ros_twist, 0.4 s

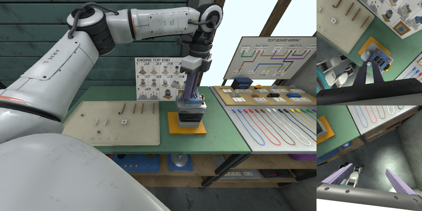R 405 -302 299, 0 0 -100, 0 -100 0, 128. L 522 145 230, 0 0 -100, 99 -16 0, 19. Base. Head 34 42. Camera 139 47 505, 62 42 -67, 56 -83 0

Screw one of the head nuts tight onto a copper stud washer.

right_twist: {linear: {x: 0.000, y: 0.000, z: 0.000}, angular: {x: 0.00, y: 0.00, z: 0.00}}
right_gripper: {position: 0.128}
left_twist: {linear: {x: -0.001, y: 0.000, z: 0.000}, angular: {x: 0.00, y: 0.00, z: -0.22}}
left_gripper: {position: 0.000}
cmd_vel: {linear: {x: 0.000, y: 0.000}, angular: {z: 0.000}}
head: {pan: 0.00, tilt: 0.00}
